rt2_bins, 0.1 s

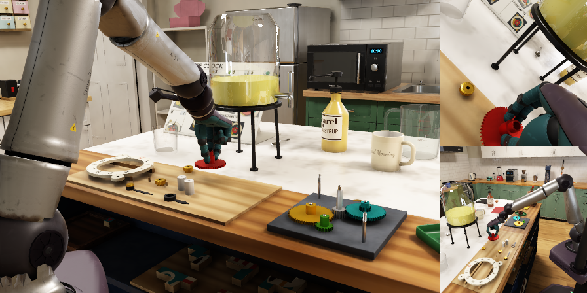R 417 457 73, 3 4 -100, 62 79 5, 15, tips 15 30 124, 24 61 126, 7 60 126, -10 40 60, -21 40 54. Base. Camera 187 -543 359, 24 94 -25, 97 -26 -3

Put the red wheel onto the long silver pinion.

0 135 115 138 128 128 121 255 128 129 128 128 128 128 128 128 128 128 128 128 128 128 128 128 128 128
